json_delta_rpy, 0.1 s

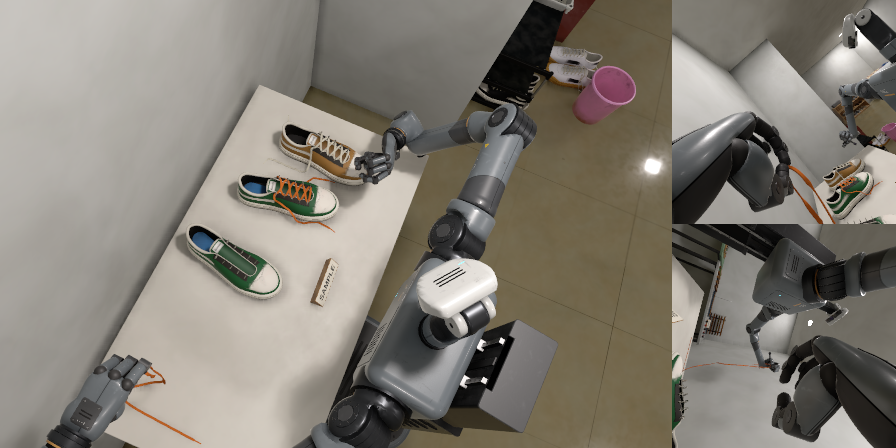R 371 -338 224, 63 78 -7, -65 57 51, 4, tips 17 32 108, 25 60 109, 6 44 75, -13 40 67. L 471 327 511, 6 -67 -74, -1 74 -67, 0, tips 17 -40 108, 24 -51 110, 6 -45 64, -14 -43 56. Base. Camera 238 274 1452, 8 -35 -93, -86 -50 11

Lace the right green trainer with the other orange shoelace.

{"left": {"position": {"x": -4.4, "y": -6.3, "z": 27.1}, "rotation": {"roll": -2.0, "pitch": -0.9, "yaw": -0.2}}}
